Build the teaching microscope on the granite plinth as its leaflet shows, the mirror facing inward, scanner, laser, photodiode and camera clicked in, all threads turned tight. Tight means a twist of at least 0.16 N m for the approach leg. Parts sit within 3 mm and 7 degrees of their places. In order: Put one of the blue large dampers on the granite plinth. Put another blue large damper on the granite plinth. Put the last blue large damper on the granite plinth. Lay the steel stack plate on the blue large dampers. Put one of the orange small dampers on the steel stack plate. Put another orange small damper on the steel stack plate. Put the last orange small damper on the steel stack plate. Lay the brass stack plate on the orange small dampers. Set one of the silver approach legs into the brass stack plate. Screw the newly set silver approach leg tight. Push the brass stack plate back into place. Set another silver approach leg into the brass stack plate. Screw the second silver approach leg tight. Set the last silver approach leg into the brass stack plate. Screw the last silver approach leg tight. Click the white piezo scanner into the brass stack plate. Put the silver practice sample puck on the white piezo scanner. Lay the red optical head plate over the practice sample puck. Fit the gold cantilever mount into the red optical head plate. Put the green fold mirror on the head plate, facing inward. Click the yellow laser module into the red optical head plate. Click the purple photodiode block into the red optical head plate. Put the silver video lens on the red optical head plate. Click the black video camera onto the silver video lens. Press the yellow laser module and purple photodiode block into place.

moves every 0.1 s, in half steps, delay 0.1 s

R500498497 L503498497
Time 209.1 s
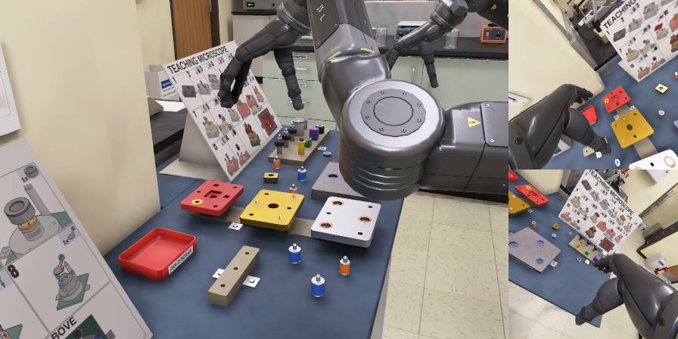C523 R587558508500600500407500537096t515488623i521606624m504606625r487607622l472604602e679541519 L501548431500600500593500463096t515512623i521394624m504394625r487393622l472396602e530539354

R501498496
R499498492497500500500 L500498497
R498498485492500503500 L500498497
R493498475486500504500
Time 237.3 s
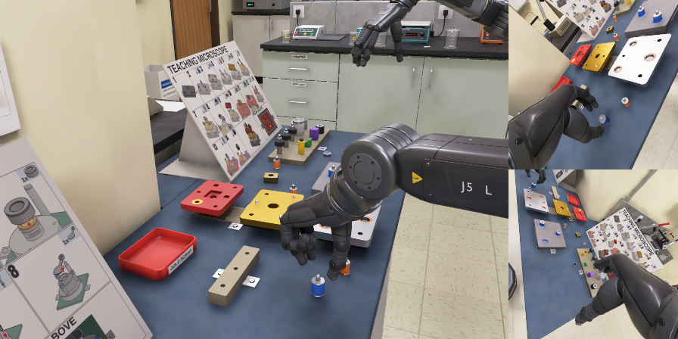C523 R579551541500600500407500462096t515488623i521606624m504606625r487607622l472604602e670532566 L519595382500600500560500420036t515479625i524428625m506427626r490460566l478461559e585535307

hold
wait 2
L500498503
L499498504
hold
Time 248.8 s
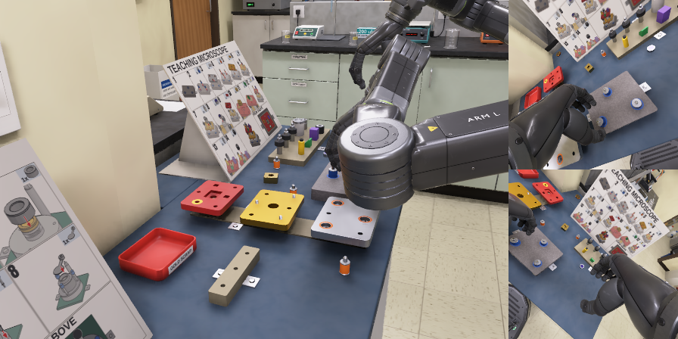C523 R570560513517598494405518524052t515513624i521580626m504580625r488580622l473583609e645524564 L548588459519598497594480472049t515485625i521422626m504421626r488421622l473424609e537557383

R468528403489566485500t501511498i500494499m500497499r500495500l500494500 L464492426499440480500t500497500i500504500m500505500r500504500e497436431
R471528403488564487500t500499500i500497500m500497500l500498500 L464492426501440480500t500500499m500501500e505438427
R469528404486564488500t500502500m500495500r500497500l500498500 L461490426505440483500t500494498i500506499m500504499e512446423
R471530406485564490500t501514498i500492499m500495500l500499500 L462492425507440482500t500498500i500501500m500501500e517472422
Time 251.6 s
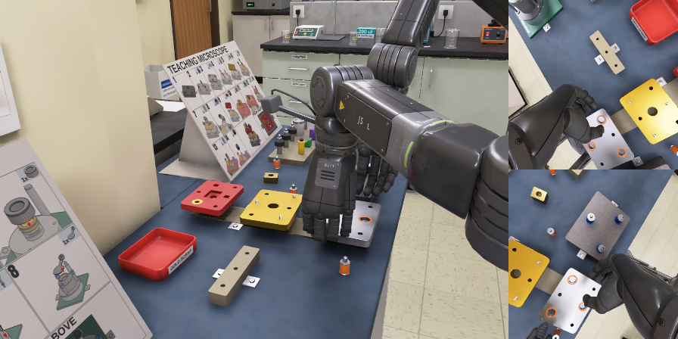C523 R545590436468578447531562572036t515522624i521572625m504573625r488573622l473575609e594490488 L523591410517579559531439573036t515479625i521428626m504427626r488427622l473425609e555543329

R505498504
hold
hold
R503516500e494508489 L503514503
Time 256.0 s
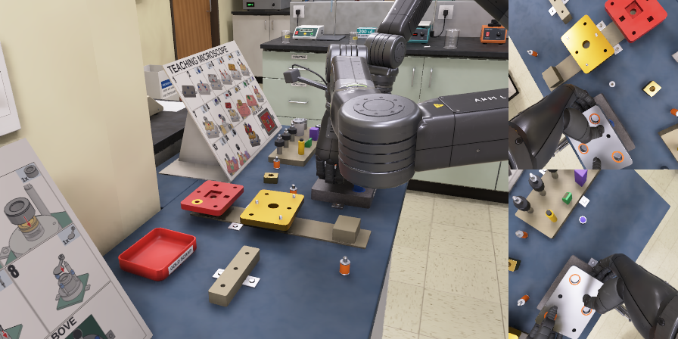C523 R555591483467574442529567569036t515522624i521573625m504572625r488573621l473575609e612489529 L536591464517578560530438572036t515479625i521428625m504428625r488428621l473425609e535547377

Rm500499499 Ll500499500
hold
R500498497i500494500m500500499 L503498497r500503500
R501502496501500498500r500496500 L503502497m500499499
R501504496m501500500 L503504497500500500500l500501500
R500502497i500494499 L503504497
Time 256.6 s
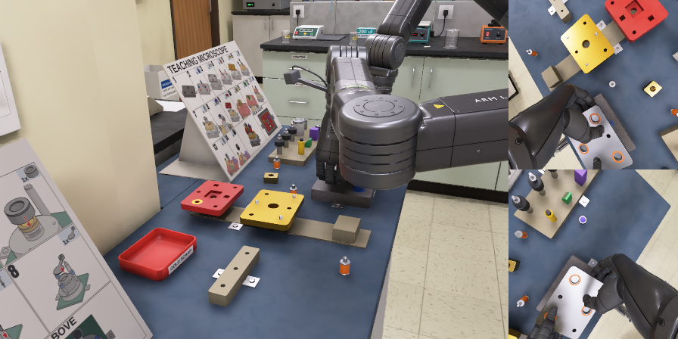C523 R555592483467575442529566569036t515522624i521572626m504572625r488573622l473575609e611489529 L536592464517578560530438572036t515479625i521428625m504428626r487427622l473425609e535547377

R500502497r500495499 L504504498
R501504498m500499500 L504502498
R501504498 L503502500r500504499
R500504497 L503504500
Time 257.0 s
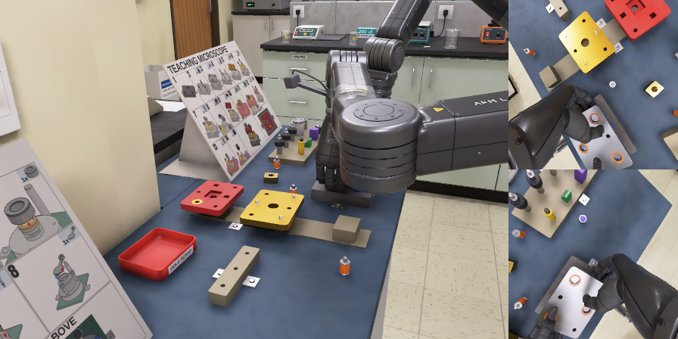C523 R555594483467575442529566569036t515522624i521572626m505572625r487573622l473575609e610490528 L536594464517578561530438572036t515479625i521428625m504427625r487427622l473425609e535548377

R500504497i500495498m499499500r500495498 L504504498e500496500
R500502497 L504502498
hold
Rm500501500r501497499
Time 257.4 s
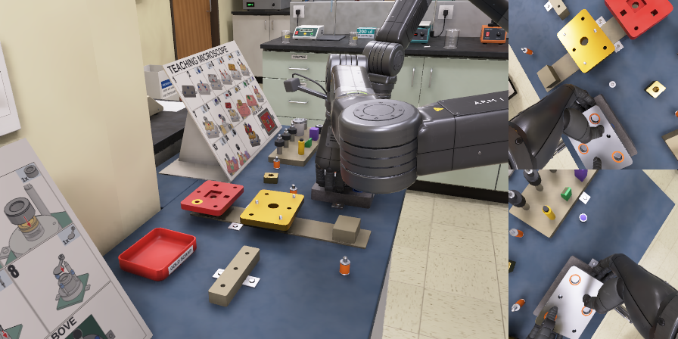C523 R555595483467575442529566569035t515522624i521572625m504572625r487572621l473575609e609491528 L536596464517578561530438572036t515479625i521428625m504427625r487428621l473425609e536548376

R501496498i500496499
hold
Rr500498500
R503496503i501496500 L501498496r501502500
R506498508 L498498490r501501500
R508496512i500497500 L498496485
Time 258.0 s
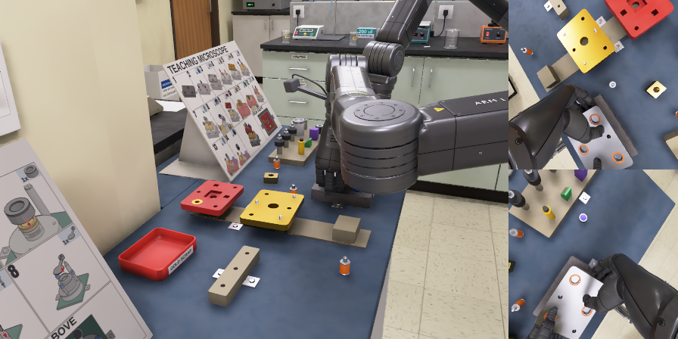C523 R555596483467575442529566569035t515522624i521571625m504573625r487571621l473575609e609491528 L535596464517578560530438572035t515479625i521429625m504428625r488429621l473425609e536548376

R509492514r500499499 L496492483i500503500m500500501
R508486512r500500499 L496484486i500502500r500499500
R506478511i500499500r500502500 L498478487i500501500r499498500
R501466511503500500500i500502500 L503468487i500499500
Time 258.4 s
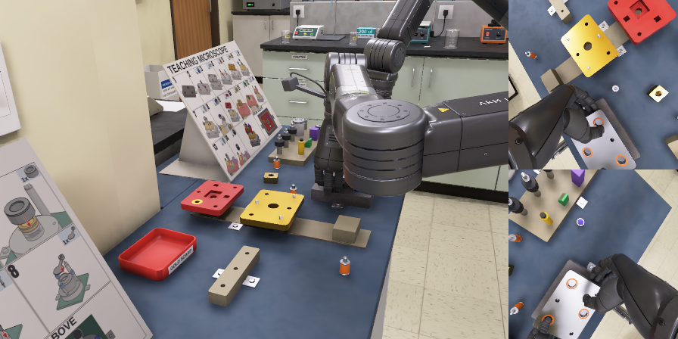C523 R556594486467575442529566569034t515522624i521569625m504573625r488570621l473575609e612491530 L534594461517578560530438572034t515479625i521432625m504427626r488429621l473425609e536548374

R491454513507500498500i500503500r500502501 L512454486i500497500
R484458512507500498500 L519454485i500496500
R481470513505500497500 L519466485499500502500
R488484511504500498500 L513484488
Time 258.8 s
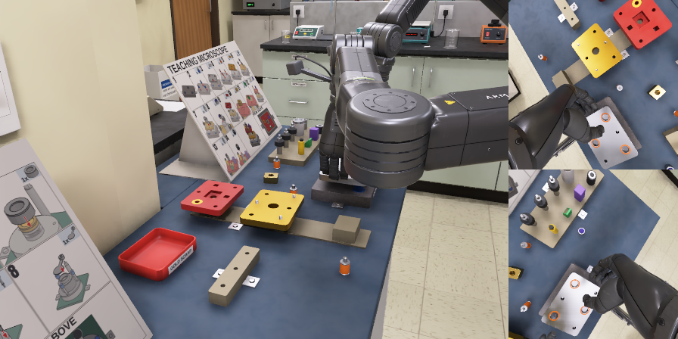C523 R553586489468578445530563572035t515522624i521572625m504573625r487573621l473575609e615488531 L537586458517578560530438572036t515479625i521429625m504427626r487427621l473425609e536544372

hold
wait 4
R501498498
hold
R501498498
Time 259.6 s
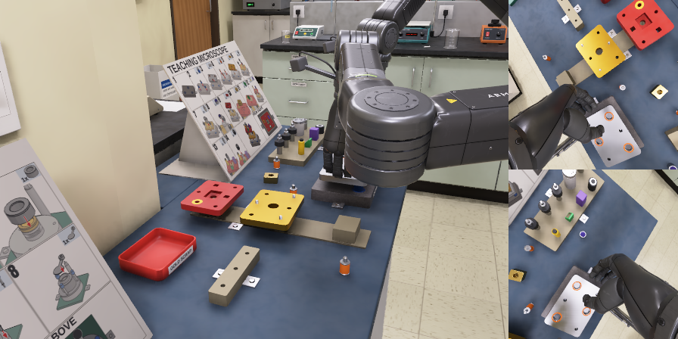C523 R552585490468578447530562573036t515522624i521572625m504573625r487573622l473575609e615488531 L538585457516578560530438573036t515479625i521428625m504427626r487427621l473425609e536543371

R501498498
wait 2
Lt500502500i500497501m500499500
Lt499510501i501488502m500493501r500507497l500502500
Lt499522501i502476502m501481502r502526482l503518494
Lt500529498i502475499m502472500r503533460l506532478
Lt501524497i502479497m502474499r502523453l506533457
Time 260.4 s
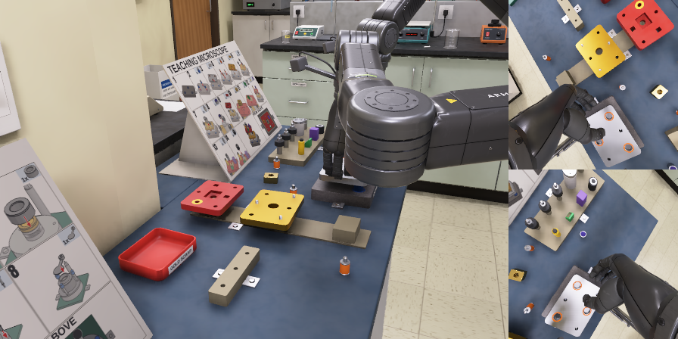C523 R552585490468578446530562573036t515522624i521572625m504573625r487573622l473575609e615488531 L538585457516578560530438573055t515488626i522416628m504420627r488437617l473430608e536543371

Li501489497m501483498r501508463l503517458
Lr501501486l501505475
Lr500500498l500500493
L503498500500502500500t500496501i500501500m500501499r500499498l500499497
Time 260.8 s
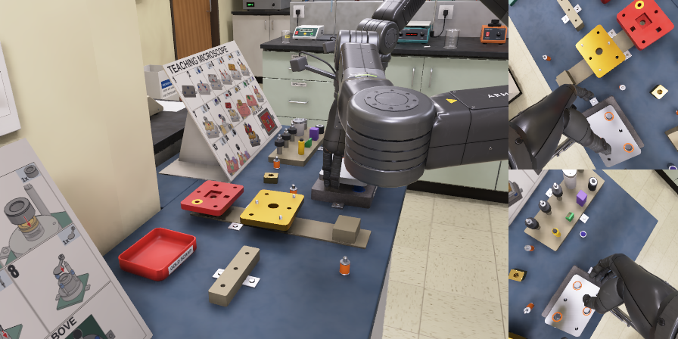C523 R552585490468578446530562573036t515522624i521572625m504573625r487573622l473575609e615488531 L538585457516578560530438573096t515512623i524395625m506394626r490460569l479462563e536543371

R508492509504486498500 L495500503496520502500t500489501i500507501m500507499l500499497
R513484525510468495500e515524537 L482502508488546505500t499484501i500512501m500512500
R517478536512452495500e522544559 L475504510484562510500t499487500i500514500m500513500
R520476544514444496500e527550563 L477506511485566511500t500488500i500512500m500513500
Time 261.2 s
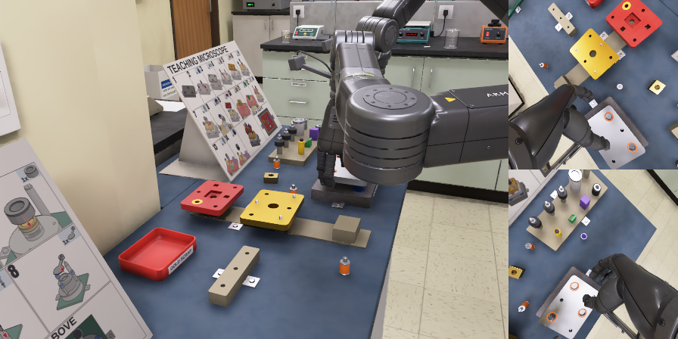C523 R553583492476581446523559578036t515522624i521572625m504573625r487573622l473575609e616490534 L536585457524581553543442569086t515502624i523401625m506400625r490459567l479461560e535542373

R521474545517438496500e529544555 L480504511487566512500t500487500i500512500m500512500
R523474544520436499500e531524538 L481504510487568515500t500485500i500513500m500512500
R523474541517438502500 L482504508490566518500t500487500i500512500m500512500
R521472540517438505500 L482504508493566518500t500490500i500512500m500512500e499486510
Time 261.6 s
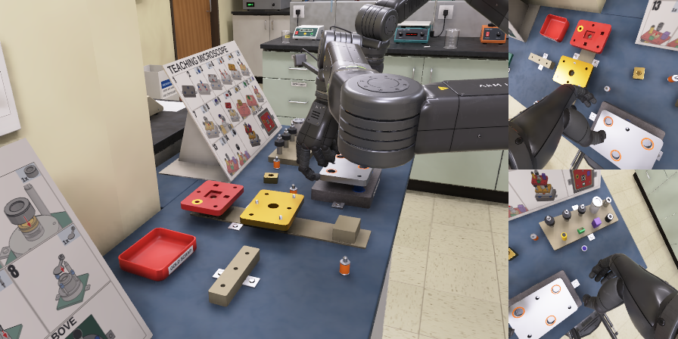C523 R558579502501587451487549586036t515522624i521572625m504573625r487573622l473575609e623498546 L532587459538588528576453545054t515486624i523418625m506416625r490459567l479461560e535540378

R524472539517436505500 L482504508494566519500t500498500i500505500m500511500e500488503
R524474539518436507500 L482504508497566519500t500498500i500505500m500505500e500494497
R524474539516436509500 L482504508499568520500t500501500i500501500e501498490
R525476541515436510500 L483508507500568518500t501488498i500507499m500504499r500500498l500500499e500502484
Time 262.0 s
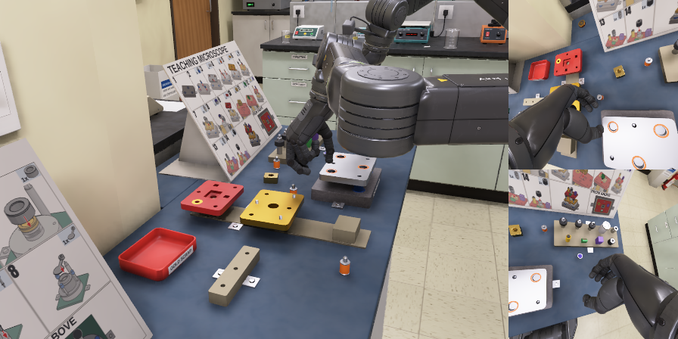C523 R563573512517593467447537576036t515522624i521572625m504573625r487573622l473575609e633499551 L527588460534594506594466504035t515479624i523428625m506429625r490459567l479461560e535538378

R525472541514436512500 L485504505503568518500t500498500i500502500m500502500r500500499l500500499e501504477
R528474541512436513500 L486506504505566518500t501490498i500505499m500505499r500500499e502508470
R528472541511436515500 L483506504508566518500t499504501i500498501m500500501e503512466
R528474541508436515500 L483508504511566518500r500500501l500500501e506516460
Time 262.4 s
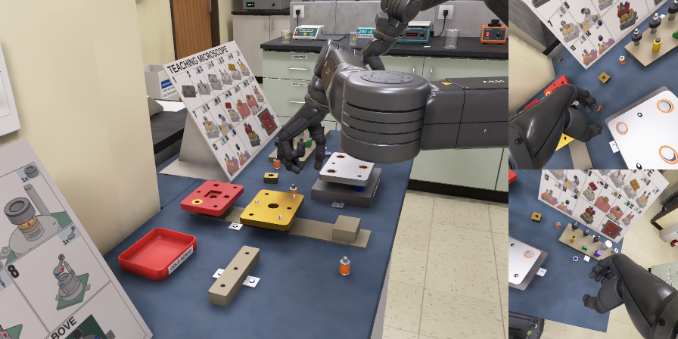C523 R569569521520597485415524546036t515522624i521572625m504573625r487573622l473575609e648504558 L523590461520598493588479458026t515473624i524432625m506431625r490459565l479461559e535538374

R528474541507436517500 L485512502512566516500e507520458
R527474542505438518500 L483512501514566515500t500502500e507520461
R528476543503438518500 L484516500514560512500
R528474543501438517500 L487518499512548508500
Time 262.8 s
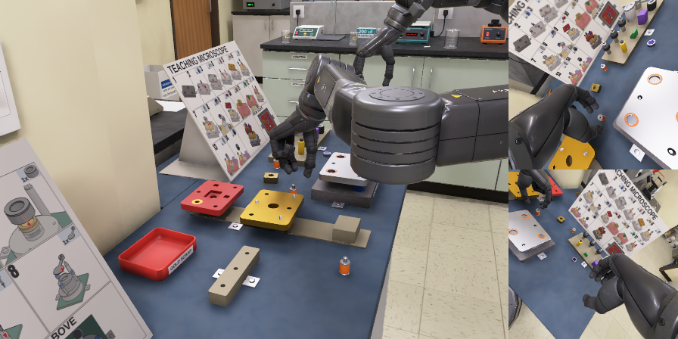C523 R574564531511599498401511503036t515522624i521572625m504573625r487573622l473575609e665515563 L519593462505600495559493420030t515476624i524431626m506431626r490460566l478461560e536542366

R525478535499446513500 L491512498509530505500
R519484527499460510500 L497504497
R512490516499476507500
R506494505
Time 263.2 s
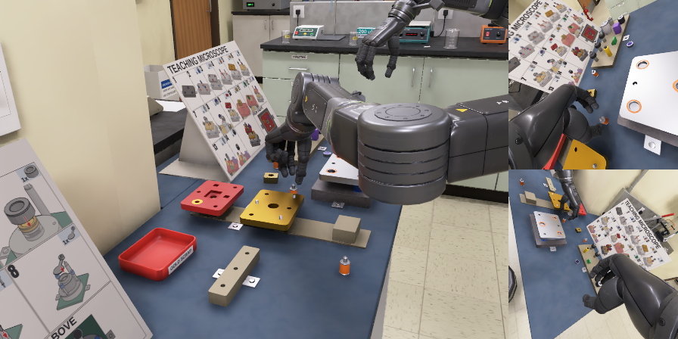C523 R579559539501600500406501466036t515522624i521572625m504573625r487573622l473575609e675525564 L516596463500600500538500408030t515476624i524431626m506431626r490460566l478461560e537545362

hold
hold
hold
hold
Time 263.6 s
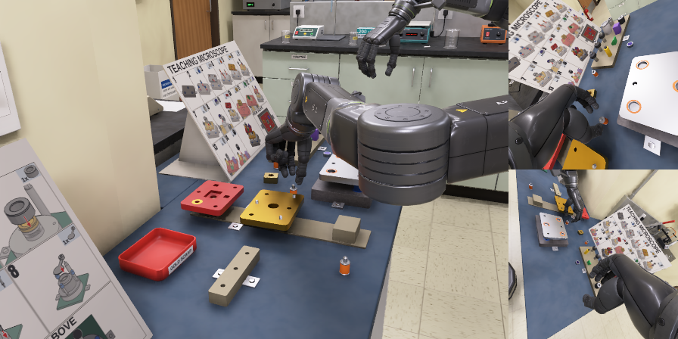C523 R579559540500600500408499462036t515522624i521572625m504573625r487573622l473575609e675526564 L516596463500600500538500408030t515476624i524431626m506431626r490460566l478461560e537545362

R501498496
L501498496500502500500
R501498496
hold
hold
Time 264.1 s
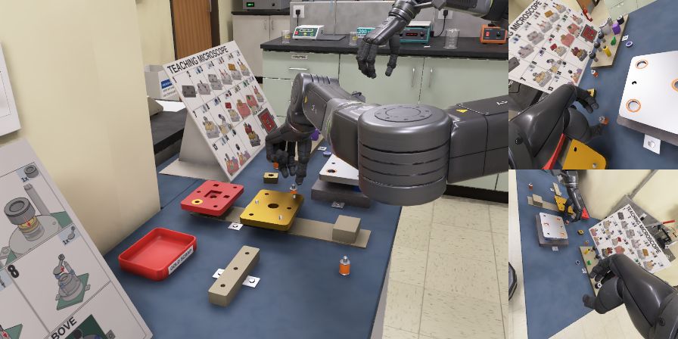C523 R579559540500600500408500462036t515522624i521572625m504573625r487573622l473575609e675526564 L516596463500600500538500407030t515476624i524431626m506431626r490460566l478461560e537546362

L500504497
L498512496
L498524496
L500530497
L503528497
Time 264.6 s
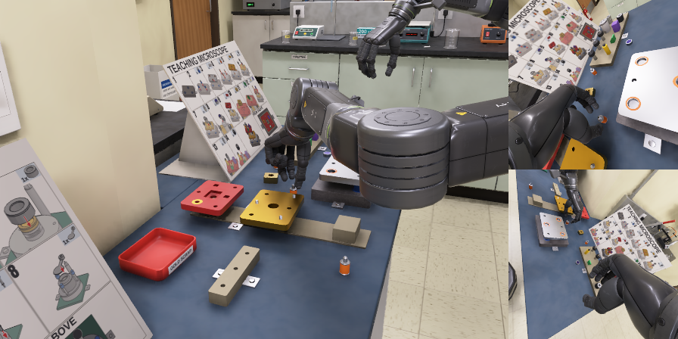C523 R579559540500600500408500462036t515522624i521572625m504573625r487573622l473575609e675526564 L516599462500600500538500407030t515476624i524431626m506431626r490460566l478461560e538547362

L503518497
L501508498
hold
hold
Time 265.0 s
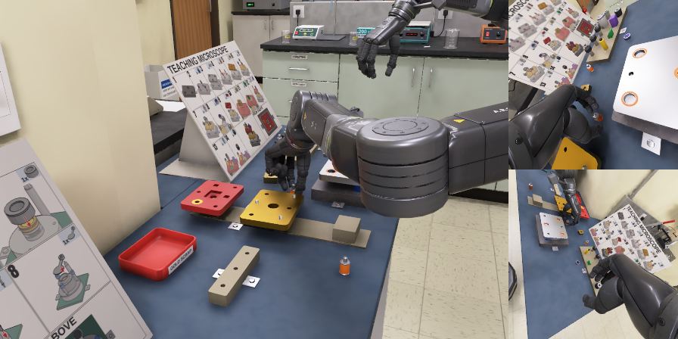C523 R579559540500600500408500462036t515522624i521572625m504573625r487573622l473575609e675526564 L516603462500600500538500407030t515476624i524431626m506431626r490460566l478461560e538549362

hold
Lt500495500i500507499m500506499
L501500498t500489500i500513499m500512499
Lt500489500m500511500
Lt500496500i500505500m500504500
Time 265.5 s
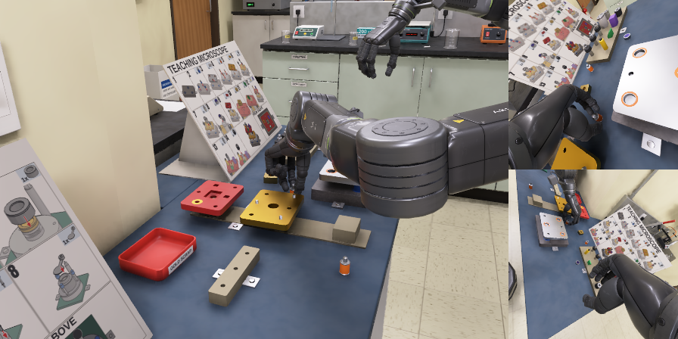C523 R579559540500600500408500462036t515522624i521572625m504573625r487573622l473575609e675526564 L516604462500600500538500407015t515469624i524439625m506439625r490460566l478461560e538549362

Lt500497500i500502500m500502500
Lt500498499r500500499l501500499
Lr500500497l501500498
Lt500496499i500503499m500502499l501500497
Lr500500497
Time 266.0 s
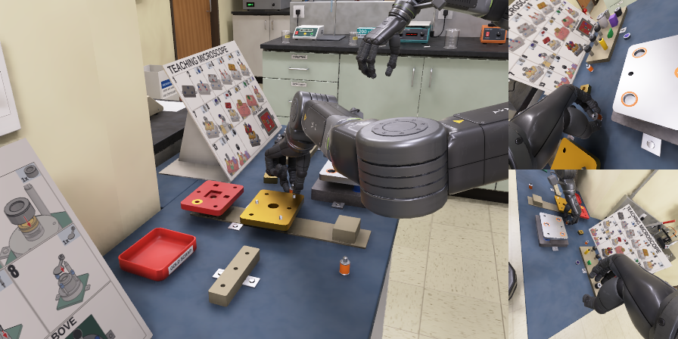C523 R579559540500600500408500462036t515522624i521572625m504573625r487573622l473575609e675526564 L516604462500600500538500407010t515467624i524442625m506442625r490460565l479461559e538550362

L501496496l500499498
L501488496t501497499r500499498
L503474497
L506458500
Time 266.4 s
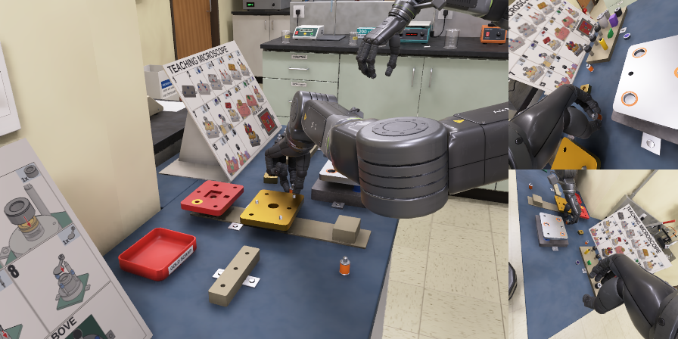C523 R579559540500600500408500462036t515522624i521572625m504573625r487573622l473575609e675526564 L516603462500600500538500407009t515466624i524443625m506442625r490459562l479460556e538549362

L511446499e497470500
L528436501e497464500
L548434502e498466499
L565452504
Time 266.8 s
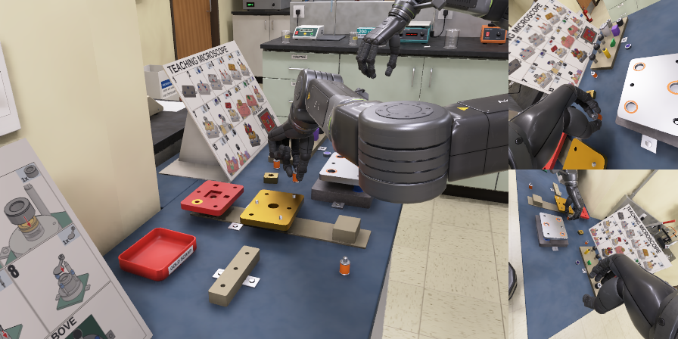C523 R579559540500600500408500462036t515522624i521572625m504573625r487573622l473575609e675526564 L519593463500600500538500407009t515466624i524443625m506442625r490459562l479460556e537544362

L571474504
L563492504
L546500503
L528508501
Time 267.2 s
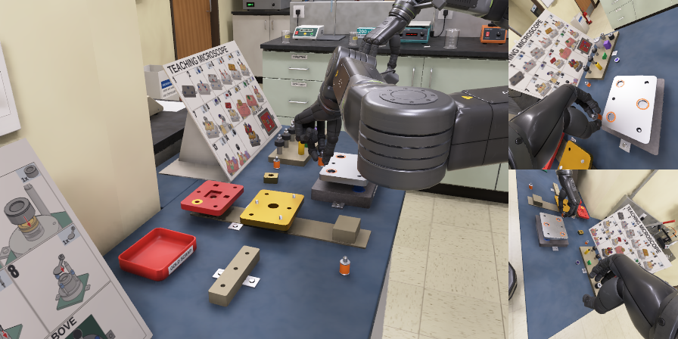C523 R579559540500600500408500462036t515522624i521572625m504573625r487573622l473575609e675526564 L532586464500600500538500407009t515466624i524443625m506442625r490459562l479460556e537541362

L517512499
hold
hold
hold
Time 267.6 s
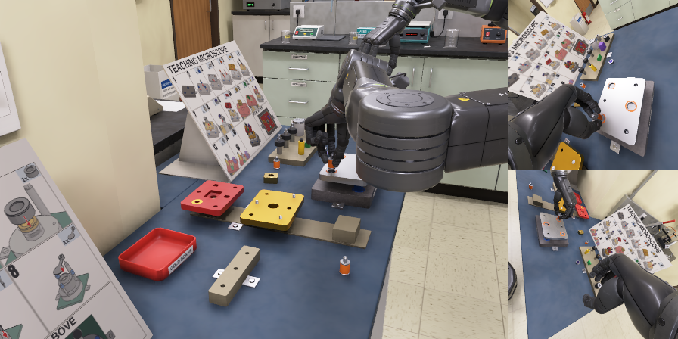C523 R579559540500600500408500462036t515522624i521572625m504573625r487573622l473575609e675526564 L537588465500600500538500407009t515466624i524443625m506442625r490459562l479460556e537542363

hold
hold
L498498499
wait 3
L501504496501500498500
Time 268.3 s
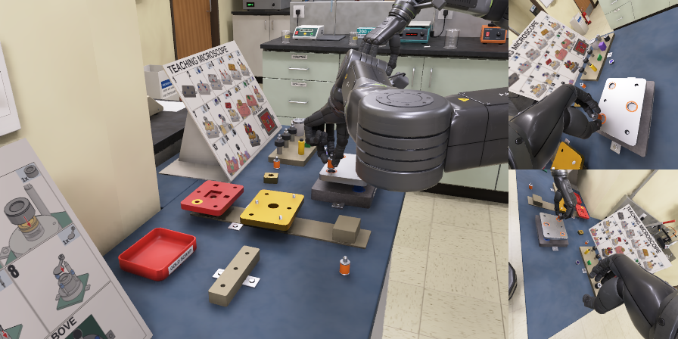C523 R579559540500600500408500462036t515522624i521572625m504573625r487573622l473575609e675526564 L536588465500600500538500407009t515466624i524443625m506442625r490459562l479460556e537542363

L503508497
L503508497
L501504498
L500504497
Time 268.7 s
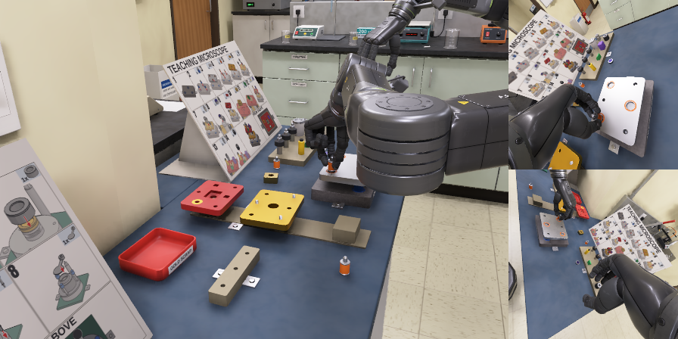C523 R579559540500600500408500462036t515522624i521572625m504573625r487573622l473575609e675526564 L537590465501600500538500407009t515466624i524443625m506442625r490459562l479460556e537543363

L500506497
L501508498
L501506498
hold
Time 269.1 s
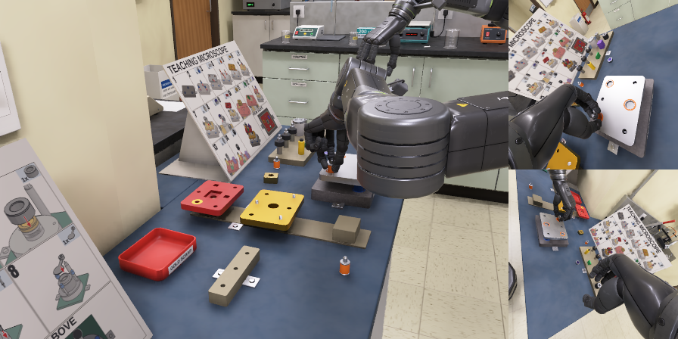C523 R579559540500600500408500462036t515522624i521572625m504573625r487573622l473575609e675526564 L537592465501600500538500407009t515466624i524443625m506442625r490459562l479460556e537544363

L500500497
hold
hold
L500500497500496500500m500501500
Lt500499500i500501500
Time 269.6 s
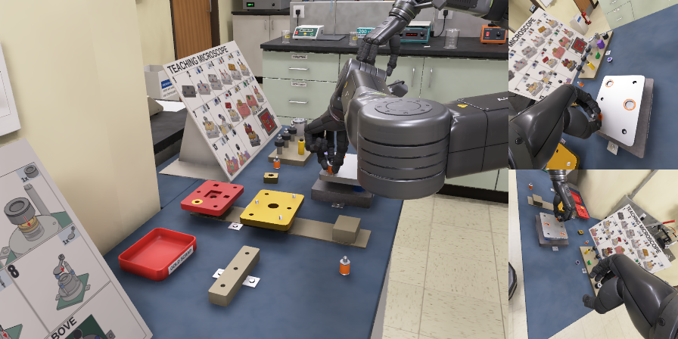C523 R579559540500600500408500462036t515522624i521572625m504573625r487573622l473575609e675526564 L536592465501600500538500407009t515466624i524443625m506443625r490459562l479460556e537544363

Lt500501500i500499500m500499500
L501498498500498500500t500502500i500498500m500498500
Lt500502500i500497500m500497500
L500494497t500503500i500497500m500497500
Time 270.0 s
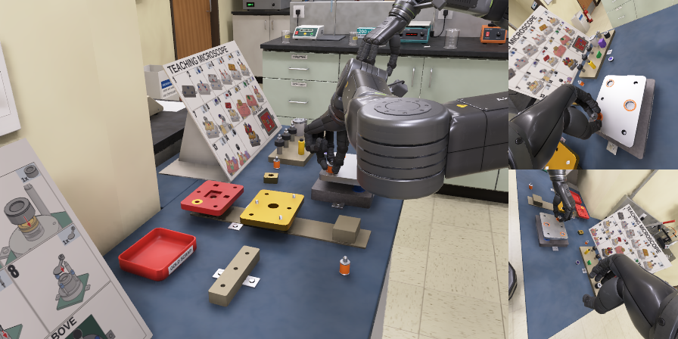C523 R579559540500600500408500462036t515522624i521572625m504573625r487573622l473575609e675526564 L537592465501600500540500408011t515468624i524441625m506441625r490459562l479460556e537544363

L498478499t500506500i500493500m500493500r500500501l500500501
L495458506502496501500t500507500i500491500m500491500r500500502l500500502e496474507
L479452530502488501500l500501502e492470533
L462460552500480500500i499496500r500500502l500501502e490474560
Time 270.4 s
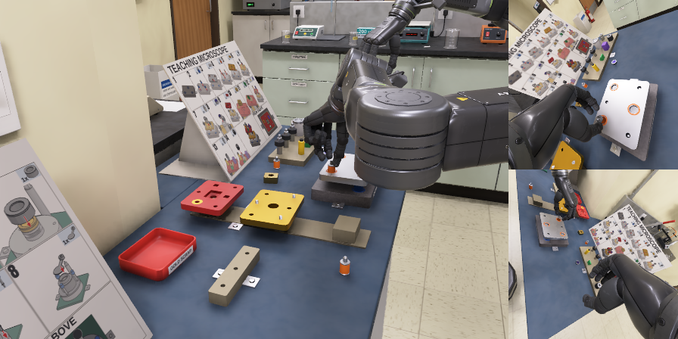C523 R579559540500600500408500462036t515522624i521572625m504573625r487573622l473575609e675526564 L535586466500600501542501409025t515474624i524434625m506433625r490459563l479460557e537542364

L451478571500474500500r500500502
L446500577500470500500l500500501
L443512580500468500500r500501501
L444518579499470502500r500501501
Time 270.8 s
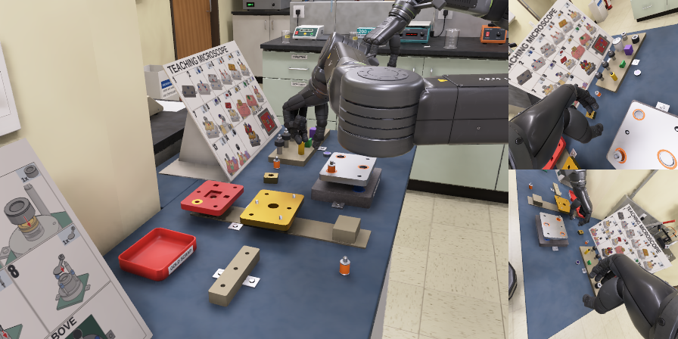C523 R579559540500600500408500462036t515522624i521572625m504573625r487573622l473575609e675526564 L524583482501600500559500419030t515476624i523431625m506431625r490459565l478461559e535538380

L446524577500470503500
R501496496 L448528572502472501500e516510591
L457534558502476501500e518512580
L469536542500482503500e517516560
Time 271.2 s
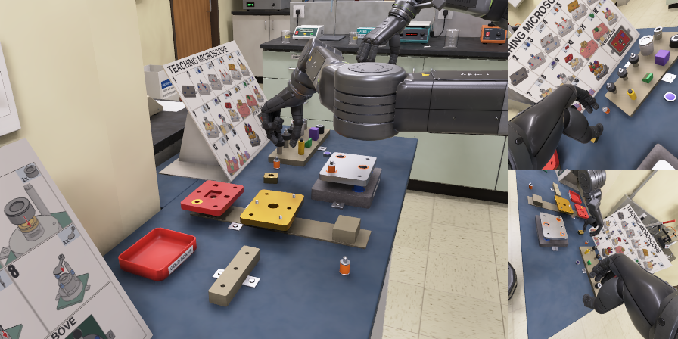C523 R579559540500600500408500462036t515522624i521572625m504573625r487573622l473575609e675526564 L513589498501600500574499433030t515476624i523431625m506431625r490460566l478461559e537540400

L482534524500488503500e512518537
L492528509
L497514500
hold
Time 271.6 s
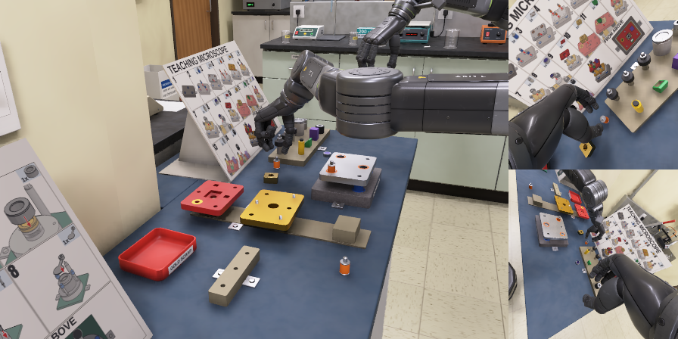C523 R579559540500600500408500462036t515522624i521572625m504573625r487573622l473575609e675526564 L509596503501600500579499439030t515476624i523431625m506431625r490460566l478461559e539543408

hold
hold
L503504500
L503510500
L504522498
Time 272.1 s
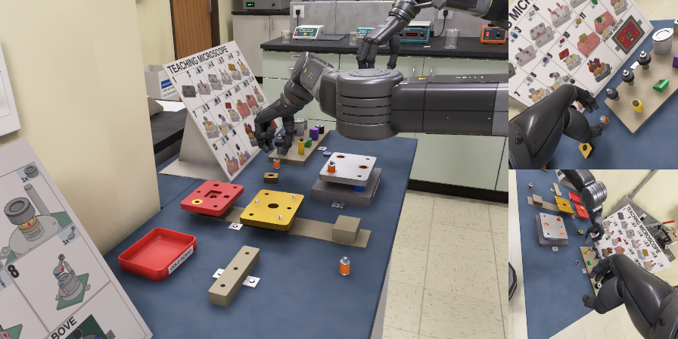C523 R579559540500600500408500462036t515522624i521572625m504573625r487573622l473575609e675526564 L509596503500600500579500439030t515476624i523431625m506431625r490460566l478461559e539544409

L503530497
L501526498
L500518497
hold
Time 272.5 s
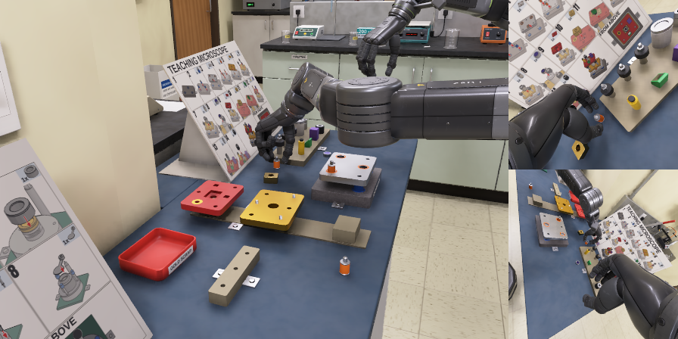C523 R579559540500600500408500462036t515522624i521572625m504573625r487573622l473575609e675526564 L509602503500600500579500439030t515476624i523431625m506431625r490460566l478461559e540547409

L501502496
hold
hold
Lt500495500i500505500m500505500
L501500498t500489500i500510500m500511500
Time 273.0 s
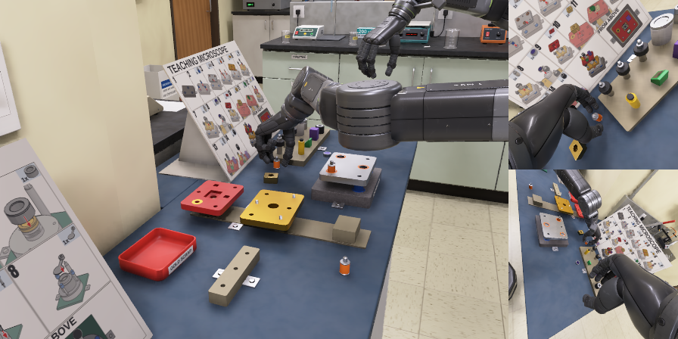C523 R579559540500600500408500462036t515522624i521572625m504573625r487573622l473575609e675526564 L510603503500600500579500439030t515476624i523431625m506431625r490460566l478461559e540548409

Lt500489500i500511500m500511500
Lt500498500i500501500m500501500
L500496497t500497499i500501499m500501499r500500498l501500499
Lt500497499i500501499m500501499r500500497l501500498
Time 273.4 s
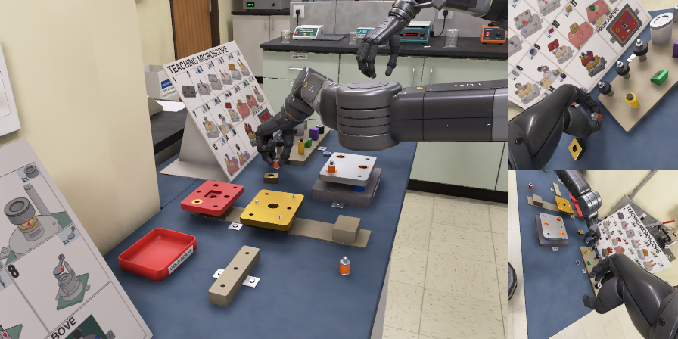C523 R579559540500600500408500462036t515522624i521572625m504573625r487573622l473575609e675526564 L510604503500600500579500439013t515467624i524439625m506439625r490460566l478461559e540548409

Li500503500l501500497
Lr500499498
Lr500499498
L501496498l500499499
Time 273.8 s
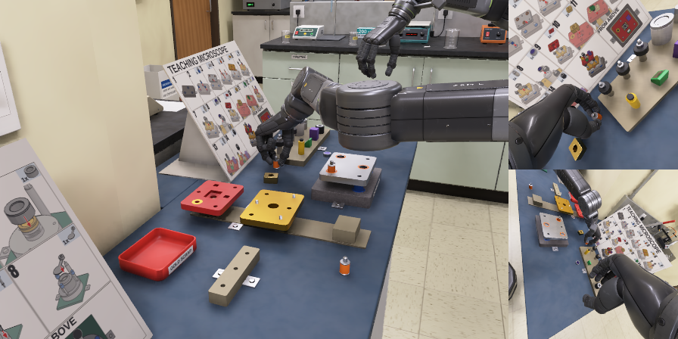C523 R579559540500600500408500462036t515522624i521572625m504573625r487573622l473575609e675526564 L509604503500600500579500439010t515466624i524441625m506440625r491460563l479461556e540548409

L503486497
L504472495
L515456489
L530448484e493468481
